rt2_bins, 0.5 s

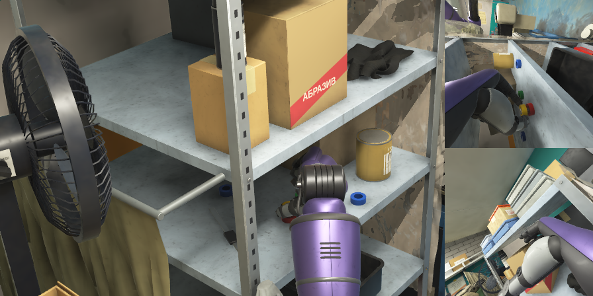R 469 -1 581, 18 98 -2, 89 -15 43, 168, tips 26 -18 216, 37 182 218, 7 183 219, -22 184 213, -49 181 180. L 742 198 46, 75 -13 -64, 18 98 0, 18, tips 27 -51 217, 27 -113 219, 11 -77 118, -17 -72 105, -38 -71 95. Camera -22 1513 1040, 52 -71 -47, -83 -55 -8

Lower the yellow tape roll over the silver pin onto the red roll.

0 128 128 128 128 128 128 0 128 128 128 128 128 128 128 128 128 128 128 128 128 128 128 128 128 121 128 128 128 250 128 128 128 128 128 128 128 128 128 128 128 128 128 128 128
